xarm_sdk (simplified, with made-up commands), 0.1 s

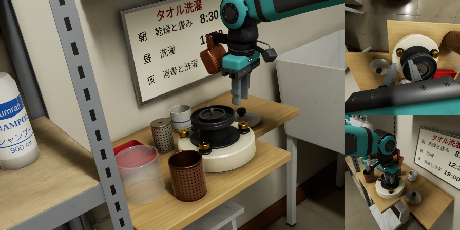R 655 6 155, 12 3 -99, -19 98 0, 31. Camera 59 667 518, 74 -54 -40, -64 -75 -16
arm.set_servo_cartesian([654.7, 5.6, 155.2, 179.9, 6.9, -169.0])
arm.set_gripper_position(241)

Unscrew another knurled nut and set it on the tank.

arm.set_servo_cartesian([645.1, -3.4, 142.1, 179.8, 7.8, -170.7])
